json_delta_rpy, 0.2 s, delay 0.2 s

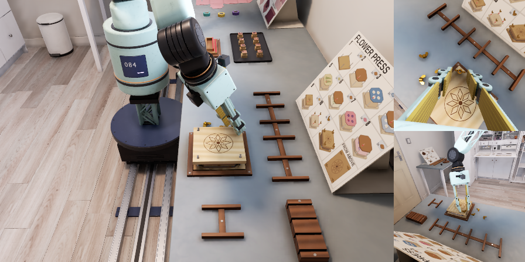R 753 433 79, -24 37 -89, 81 59 3, 42. Base. Camera 1473 363 674, -75 -4 -65, -2 100 -4

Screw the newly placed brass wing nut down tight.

{"arm": {"position": {"x": -1.9, "y": 3.4, "z": -0.3}, "rotation": {"roll": -3.3, "pitch": -3.6, "yaw": 6.9}}}
